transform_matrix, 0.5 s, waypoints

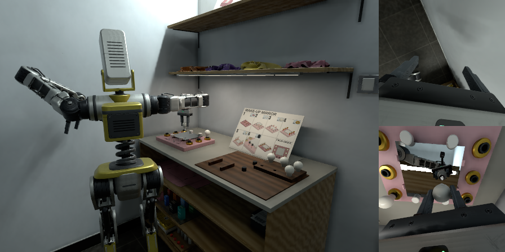R 439 -484 122, -1 0 -100, 81 58 -1, 40. L 393 286 169, 12 32 -94, 94 -34 0, 110. Base. Camera -1125 61 493, 91 -34 -22, -35 -94 -1
right matrix: -0.579 0.815 -0.008 0.439 0.815 0.579 0.001 -0.484 0.005 -0.005 -1.000 0.122; gripper: 0.040
left matrix: 0.321 0.940 0.119 0.393 0.883 -0.342 0.322 0.286 0.343 0.002 -0.939 0.169; gripper: 0.110
base: 0.000 0.000 0.000

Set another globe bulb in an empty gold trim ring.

right matrix: -0.972 0.233 0.001 0.528 0.233 0.972 -0.004 -0.440 -0.002 -0.003 -1.000 0.113; gripper: 0.036
left matrix: 0.321 0.940 0.118 0.393 0.883 -0.342 0.322 0.286 0.343 0.001 -0.939 0.168
